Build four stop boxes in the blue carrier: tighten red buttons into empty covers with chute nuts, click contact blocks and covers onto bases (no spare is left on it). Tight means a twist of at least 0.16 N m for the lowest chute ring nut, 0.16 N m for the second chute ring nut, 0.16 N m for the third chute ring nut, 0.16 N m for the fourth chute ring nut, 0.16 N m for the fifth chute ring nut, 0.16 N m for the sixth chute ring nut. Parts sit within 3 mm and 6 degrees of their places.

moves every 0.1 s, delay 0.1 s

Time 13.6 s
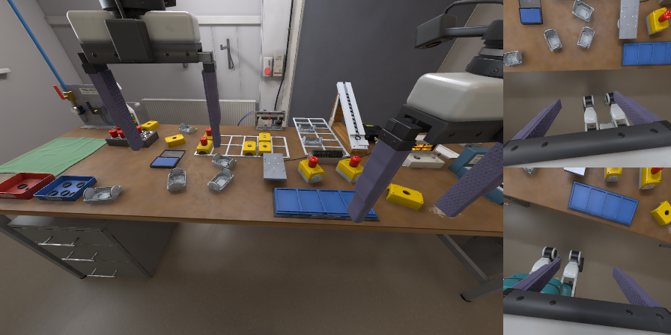C538 R553550288500600500600500507128e614486245 L466539316500600500600500507128e411484266 E496538

hold
R500498500 L500498500
R500492500e500492500 L500492500e500492500
R500484500e500483500 L500484500e500483500
R500478500e500479500 L500478500e500479500
R500474500e499478499 L500474500e501479500
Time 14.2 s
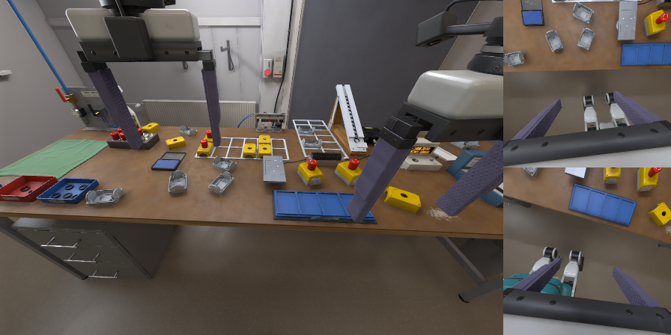C538 R553549288500600500600500507128e614486245 L466538316500600500600500507128e411484266 E496538

R500475500e499479499 L500475500e501479500
R500480500e500480500 L500479500e500479500
R500481500e500480500 L500481500e500479500
R500481500e500480500 L500482500e500480500
R500480500e500480500 L500481500e500480500
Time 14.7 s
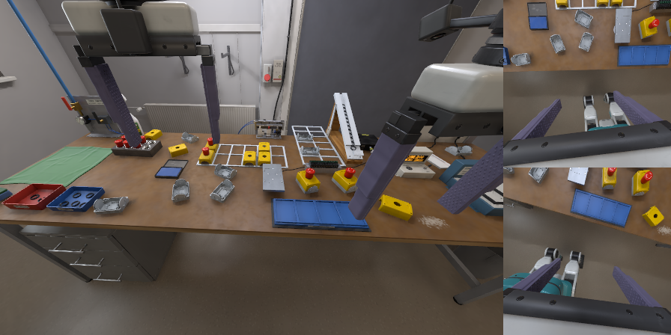C538 R553548288500600500600500507128e614486244 L466537316500600500600500507128e411483266 E496538

R500481500e500480500 L500481500e500480500
R500482500e500481501 L500482500e499481500
R500487500e501482501 L500486500e498482501
R500494500e501489501 L500493500e499489501
hold
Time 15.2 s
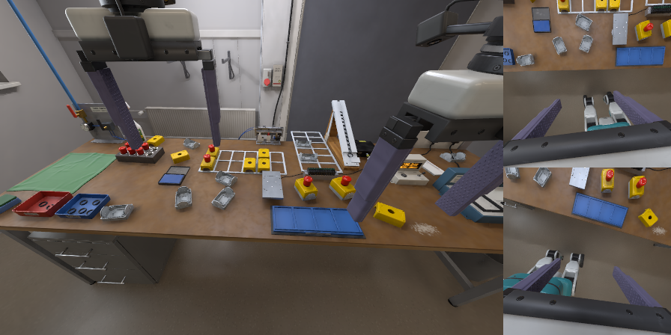C538 R553550288500600500600500507128e614486245 L466539316500600500600500507128e411484266 E496538

hold
hold
hold
hold
L502500500
L505502499499499498500
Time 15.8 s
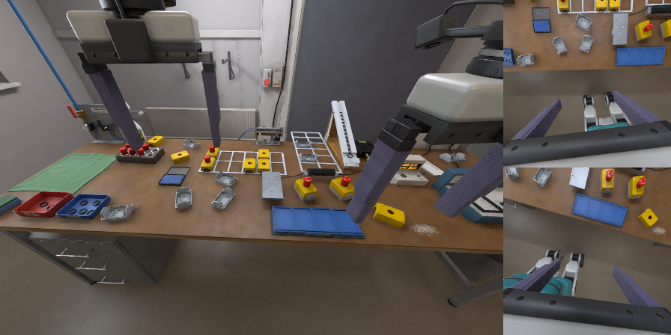C538 R553550288500600500600500507128e614486245 L466539316500600500600500507128e411484266 E496538

L510504498499497495500
L515506498498495492500
L521507497496493490500e497504503
L527507495495491487500e496505503
L533507494494489485500e494507504
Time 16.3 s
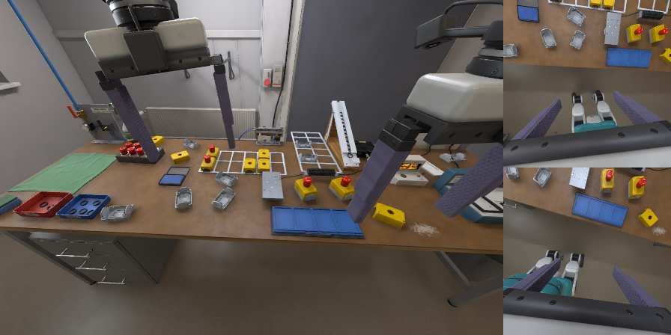C538 R553550288500600500600500507128e614486245 L476542314517599495597485519128e409486268 E496538

L537505493491487482500e493509505
L541502492488484480500e492511506
L544498492486481479500e491513506
L545493493483479478500e490514507
L545486496479476476500e489515507
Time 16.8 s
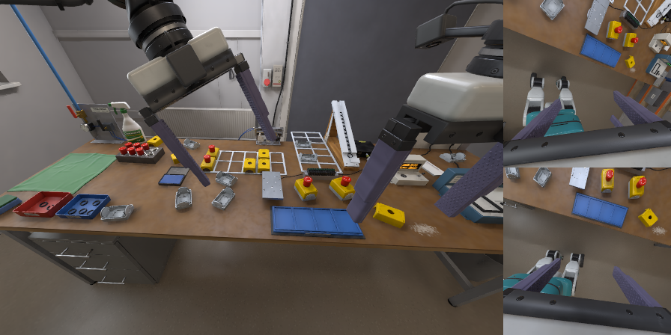C538 R553550288500600500600500507128e614486245 L499542310554583485574461555128e405492271 E496538

L544481500474473475500e488516506
L540477506470471475500
L535473513465470476500
L527472522461468476500
L518475532457467476500
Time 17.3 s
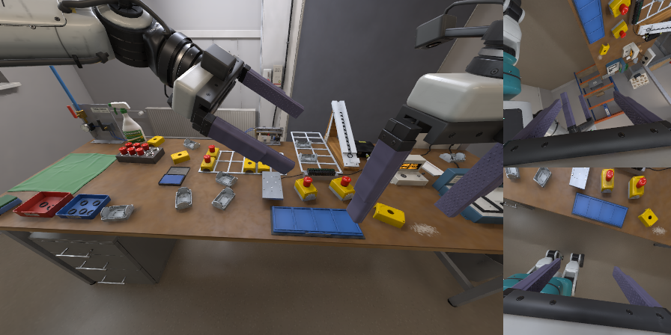C538 R553550288500600500600500507128e614486245 L520529316591540491514490599128e399502275 E496538

L509480540453467477500
L498489548449466478500
L489501552447466478500
L480512553447467479500
L475518550449468480500
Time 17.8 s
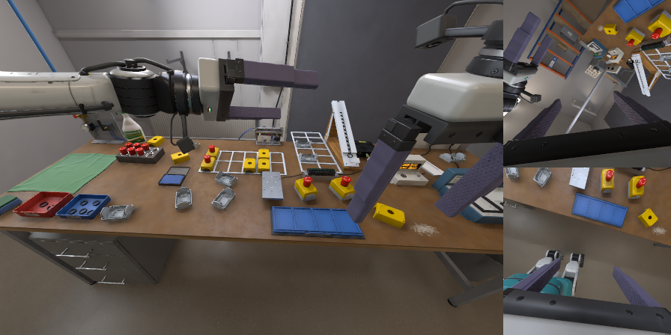C538 R553550288500600500600500507128e614486245 L517526342594510533473580554128e393513276 E496538

L472518544453468480500
L470514537457469481500
L468513531460470481500
L467515524462470481500e497506500
L464520517463470482500e498502499
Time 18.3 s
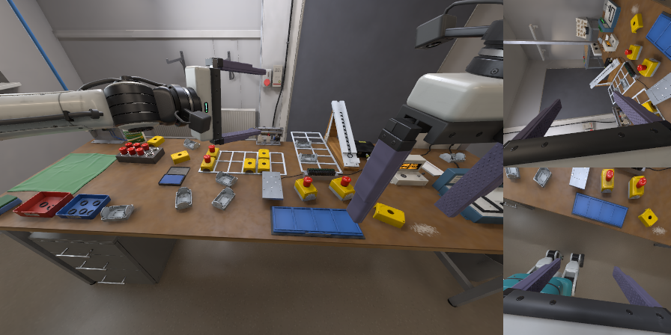C538 R553550288500600500600500507128e614486245 L500535361568523570504594465128e390518276 E496538

L463525508464471483500e499504500
L464531498465471484500e497507500
L463536490465471485500e497505499
L461541482465471487500e496505498
L460545473466471489500e495507497
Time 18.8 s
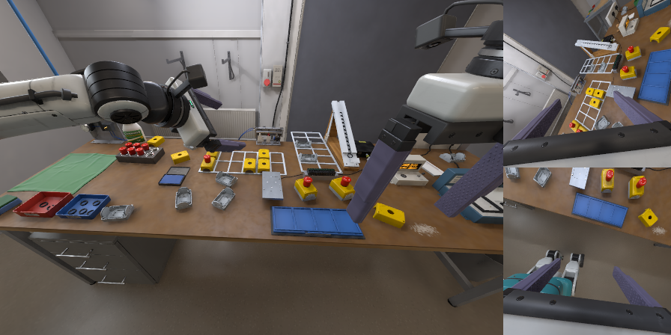C538 R553550288500600500600500507128e614486245 L479553358538558572559545433128e388521275 E496538

L460547466466470491500e494508497
L461546460467470493500e493508496
L463542456469471495500e492509495
R500500500 L465536454471473497500e493509495
L469529454473476499500e494506495
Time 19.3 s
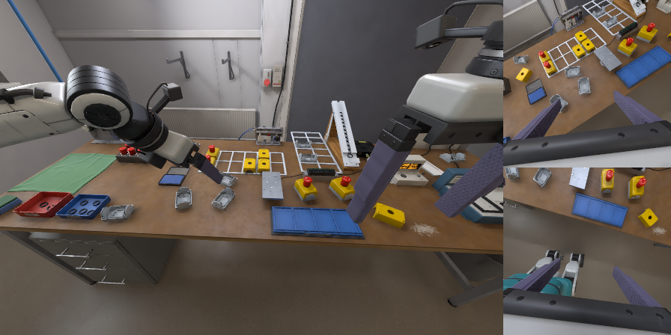C538 R553550288500600500600500507128e614486245 L458577335515590541593500464128e383526272 E496538

L473522455476479501500e495506496
L477516459480482503500e496505497
L480512464483484503500e497503497
L483509470486487503500e497504497
L486506475488490503500e499504499
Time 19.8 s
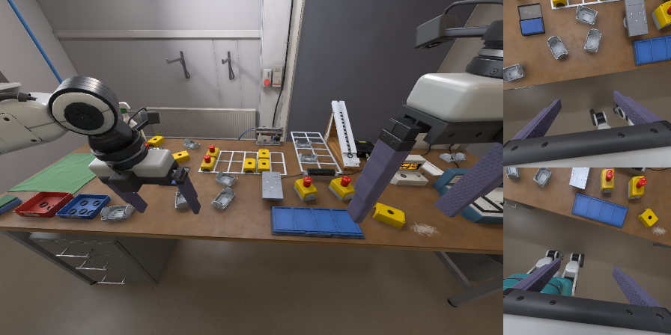C538 R553550288500600500600500507128e614486245 L446585314504599510600496499128e380529269 E496538

L490503481491493503500e500502500
L494502488494495502500e500500500
L497501494e500501500
hold
hold
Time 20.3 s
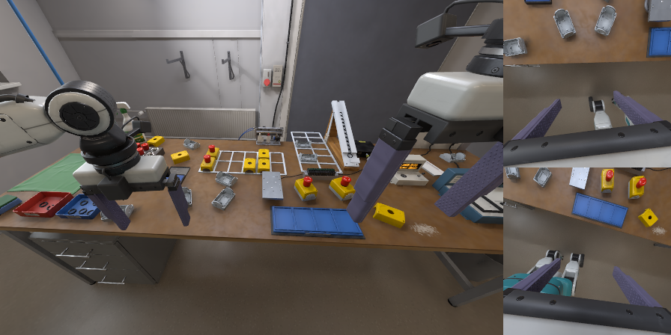C538 R553550288500600500600500507128e614486245 L443586308501600500600499507128e380530268 E496538

L500500500
hold
R497500499499502502500
R494501497499506505500
R490501496498509508500e506503494
R486500495496512512500e506504492
R482499494495516515500e509508491
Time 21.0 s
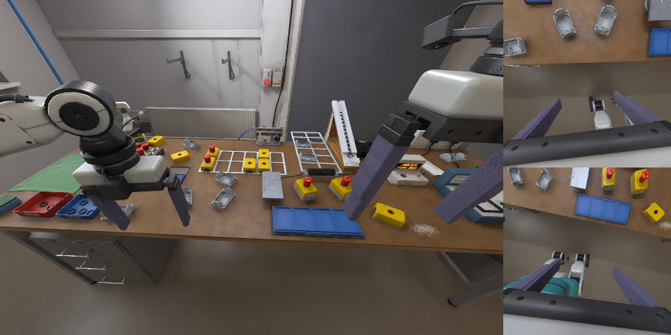C538 R549550287490599498599510497128e616488242 L443586308501600500600499507128e379530268 E496538

R478497494493520517500e511510490
R474493495491523520500e511511490
R470487497488526523500e513514488
R468481500485528526500e514517488
R468474504481530529500e515520488
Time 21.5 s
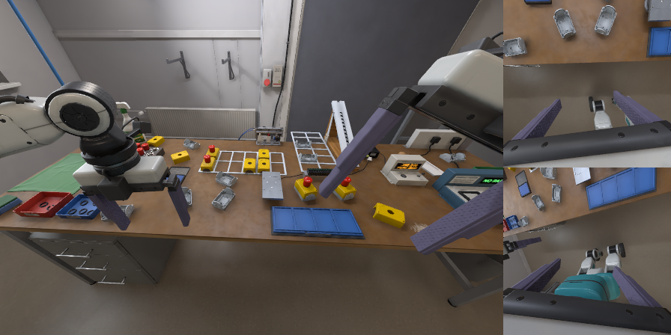C538 R535546285451587494578540451128e622494236 L443586307501600500600499507128e380530268 E496538

R469466508477532531500e516522488
R473458513472533533500e516525489
R479452520467533536500e516529491
R488449527462531538500e515531493
R498448534456529540500e514532495
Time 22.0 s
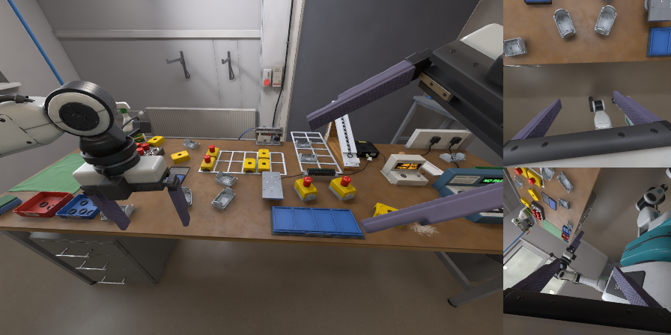C538 R520524292408539505504524403128e631508231 L443586308501600500600499507128e379530268 E496538

R509452541451526542500
R517461546447522543500
R523475550442517544500e509537506
R525492553439513544500e507537510
R522511552436509543500e504536515
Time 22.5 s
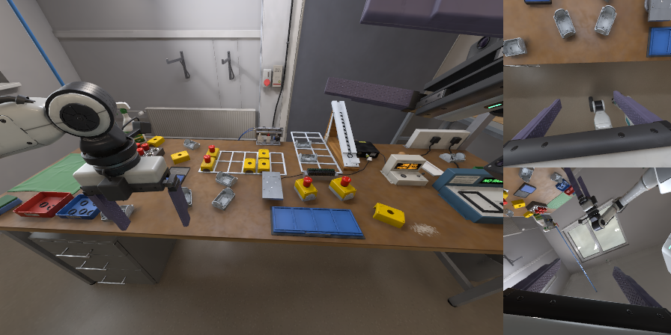C538 R528503317410483540489421440128e636527233 L443586307501600500600499507128e379530268 E496538

R515531548433505542500e503533517
R504548541432503540500e499532521
R494559533434503534500e497528524 Le500499499
R489562523439504527500e495522526
R486560513445505520500e494515526
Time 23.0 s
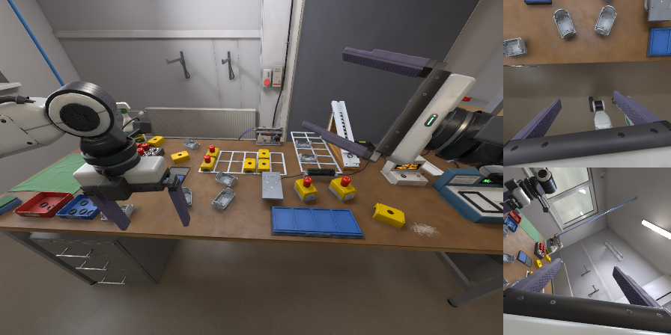C538 R532527339427495568554434552128e635544245 L443587307501600500600499507128e379531268 E496538

R487558505450507513500e493510526
R487555496454507508500e492506526
R487554487456507505500e491502526
R488551479458508501500e491499526
R491548473461508497500e488496527
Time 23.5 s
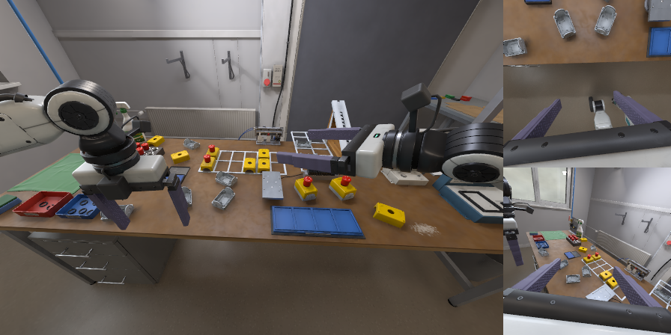C538 R524557338433543561570510571128e630546259 L443586308501600500600499507128e380530268 E496538

R496544468464508494500e488493525
R502539465467509491500e489491523
R508533464471509488500e488489522
R513527464475509486500e488488520
R517521466478509485500e488487519
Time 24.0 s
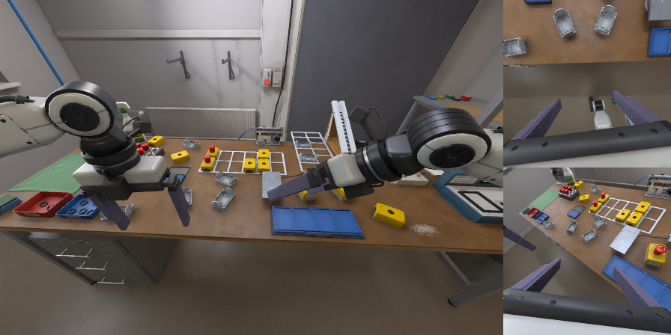C538 R524579319451582531584534541128e624541271 L443586307501600500600499507128e380530268 E496538

R519516469481509484500e488485517 Le500499500
R521512473484509484500e490485514
R522508477487508485500e489486512
R522504480490507486500e490489510
R520502483492506487500e493491508
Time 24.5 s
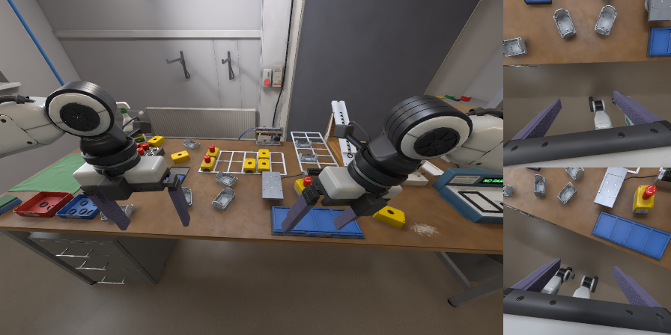C538 R536587304482598509597517517128e619533278 L443586307500600500600499507128e380530268 E496538

R517500487494505489500e493492507
R513499490495504491500e494492506
R510499493497503494500e496494503
R506499496498502496500e498496502
R503500498
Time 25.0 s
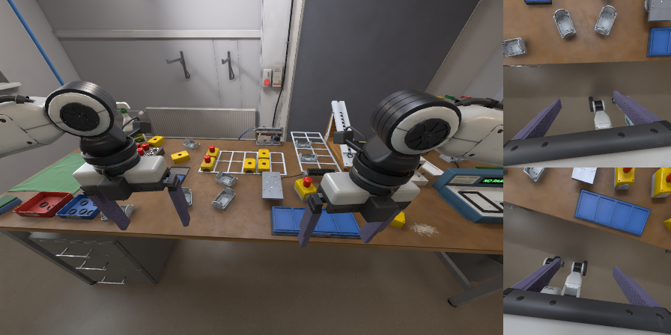C538 R544587298499600501600501507128e617530280 L443587308501600500600499507128e380530268 E496538

hold
hold
B501500500
B509500500
B521500500
B534500499
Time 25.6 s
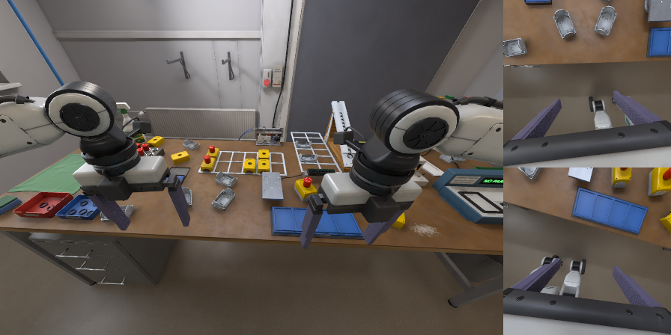C538 R544586298500600500600500507128e616530283 L443586308501600501600499507128e379530271 E496538

B545500499
B553500499
B558500499
B561500499
B560500499
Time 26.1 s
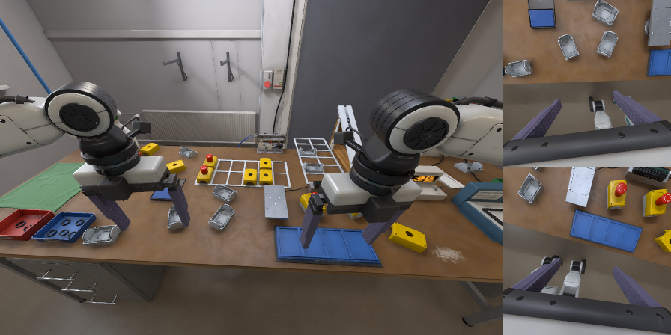C538 R544586297500600500600500507128e616530284 L443586308501600500600499507128e379530272 E496538

B557500499
B551500499
B543500500
B532500500
B520500500
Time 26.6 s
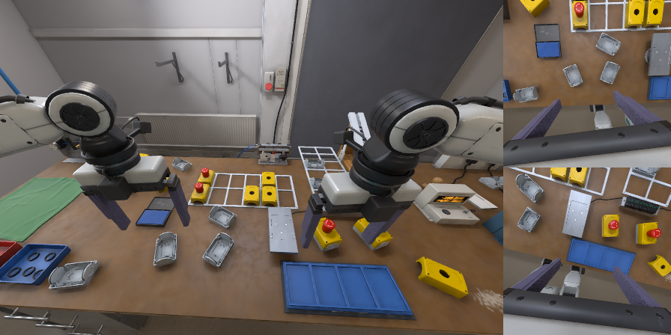C538 R544587297500600500600500507128e616530281 L443587307501600500600499507128e379530269 E496538

B508500499
B501500491
B499500476
R501500500 B499500461
L501500501 B500500448
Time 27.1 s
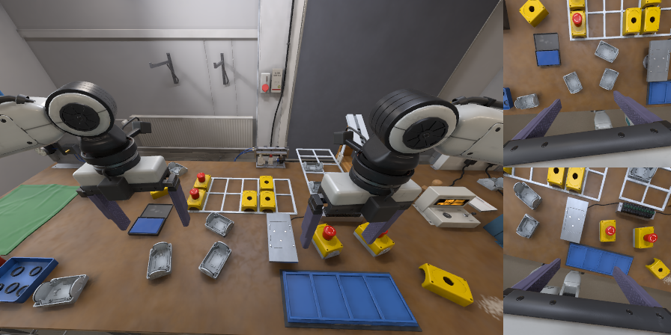C538 R544586297500600500600500507128e618530278 L443587308501600500600499507128e381530271 E496538

R501500500 L501500501 B501500439
B501500434
B500500435
B500500439
B500500448
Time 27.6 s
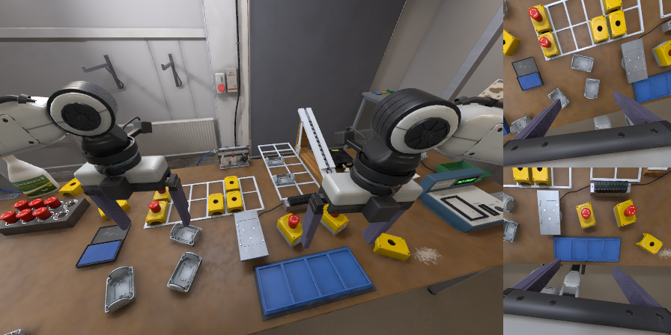C538 R544587297500600500600500507128e618530277 L443587308500600500600500507128e381530271 E496538

B500500460
B500500475
hold
R499500500 L499500499
hold
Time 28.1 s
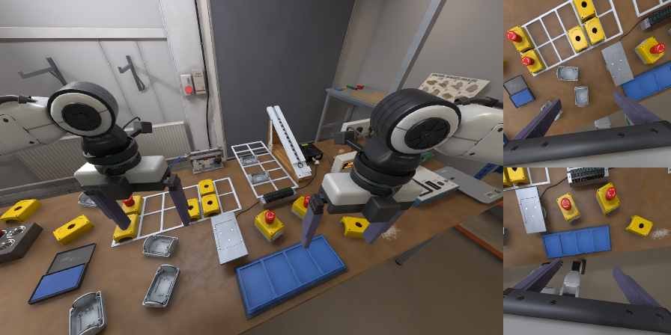C538 R544587297500600500600500507128e617530280 L443587308500600500600500507128e379530268 E496538

hold
R500500500
hold
hold
E503503
E518521
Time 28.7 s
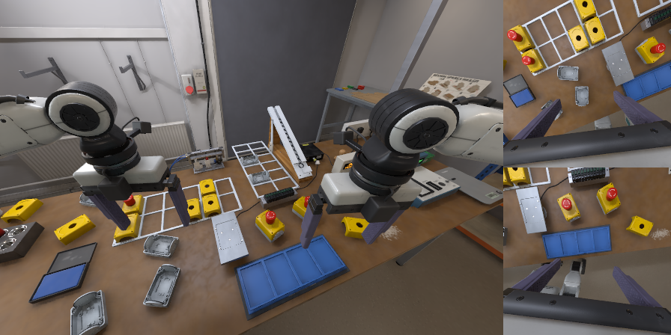C538 R544586297500600500600500507128e617530280 L443587308501600500600499507128e380530269 E496538

E541548
E559569
E561571
E543550
hold
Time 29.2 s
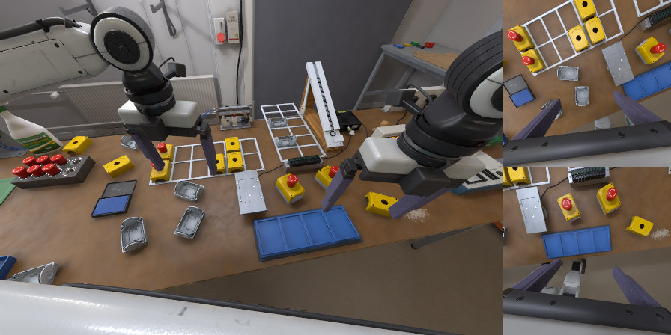C554 R559581288500600500599500483128e625524255 L463581322501600500599499483128e392525299 E510554

hold
hold
hold
hold
hold
R486507506501493502460 L487500503
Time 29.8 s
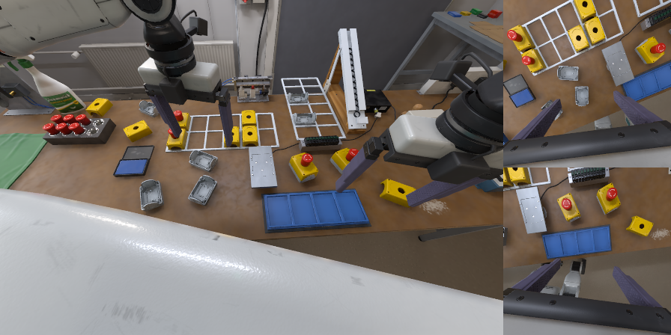C557 R562580286500600500598500479128e626523249 L468580324501600500598499479128e396524305 E513557

R470514513502487504460 L474500506
R460518517503483505460 L463501508
R455519519504480506500 L457501510
R453520519505479507460 L456500510
R452520519505479507460e478512528 L458500509
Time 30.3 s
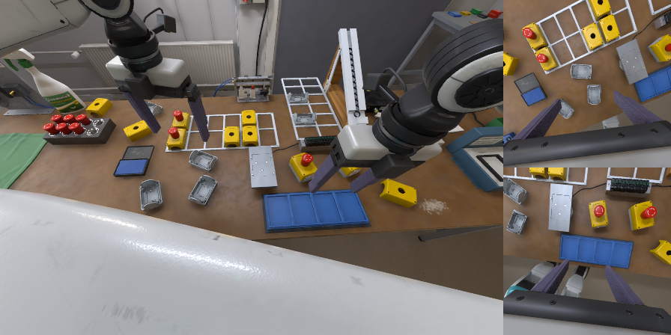C557 R540590295489599504599510512088e617529265 L448580329501600500598499478128e382527294 E513557

R452520519506479506460 L465500508
R452519519507479506460 L474500506
R452518519508479506460 L486500503
R452518519508479506472
R451517518508479506500e471514519
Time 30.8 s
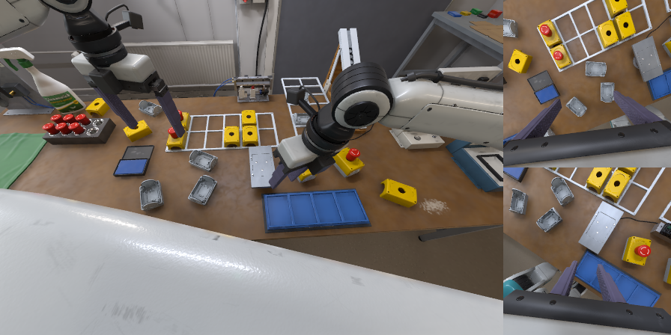C557 R513600305476597508584516552048e601537279 L436580331501600500598499478128e377528287 E513557

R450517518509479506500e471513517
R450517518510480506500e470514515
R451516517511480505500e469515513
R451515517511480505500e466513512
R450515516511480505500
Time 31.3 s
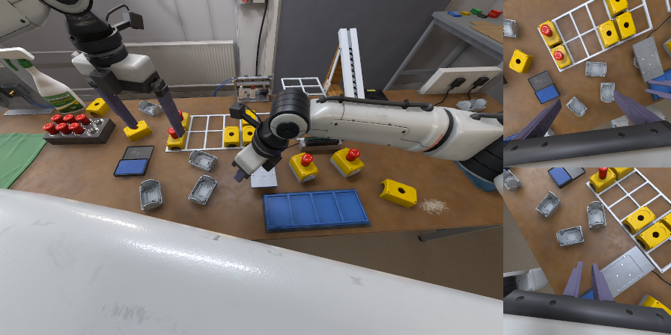C557 R485610314463592512555511583021e583545288 L436580331501600500598500479128e377528287 E513557

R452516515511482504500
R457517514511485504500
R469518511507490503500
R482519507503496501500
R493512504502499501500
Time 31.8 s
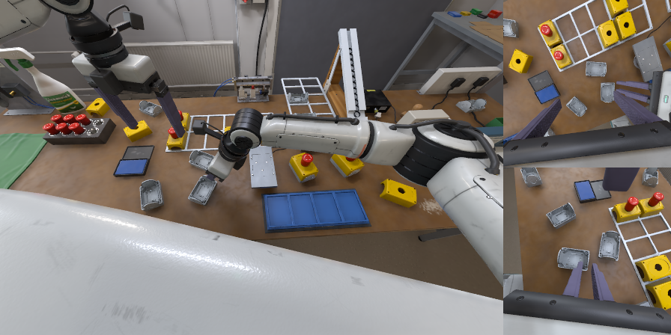C557 R465620321455588515534501594021e567552290 L436580331501600500598500479128e377528287 E513557

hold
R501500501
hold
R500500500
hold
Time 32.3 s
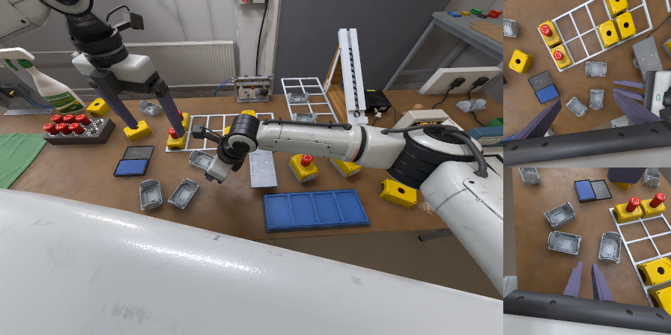C557 R465620321455588516533500594021e567553290 L436580331501600500598499479128e377528287 E513557

R499500499
R490498495501502503500
R480497489502503506500
R472498486503504508500
R469501486504504509500e489513497
R475507492503503506500e486510498
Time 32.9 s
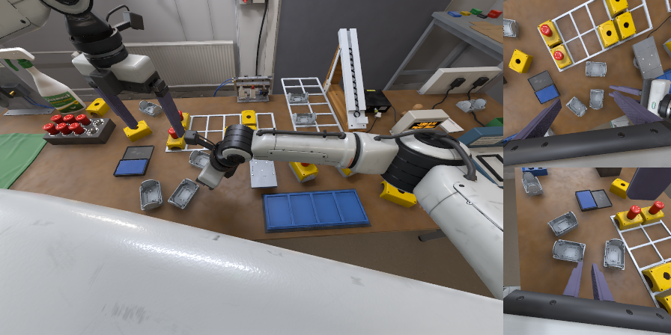C557 R455620316447582521538500592021e563557289 L436580331501600500598499479128e377528287 E513557

R483511499e487509498
R491509502500500501500
hold
hold
hold
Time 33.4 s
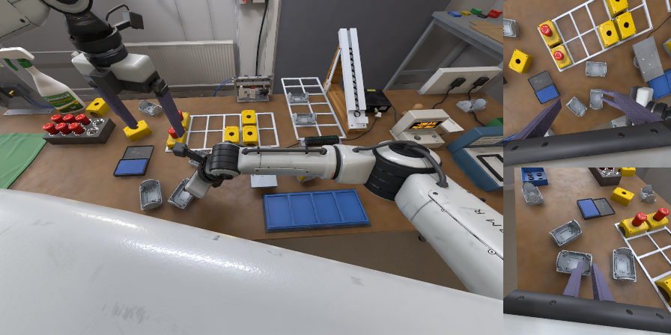C557 R448623315445580524540500592021e560560288 L436580331501600500598499479128e377528287 E513557

R494507507
R488514514
R485519512
R486520508
R488517505
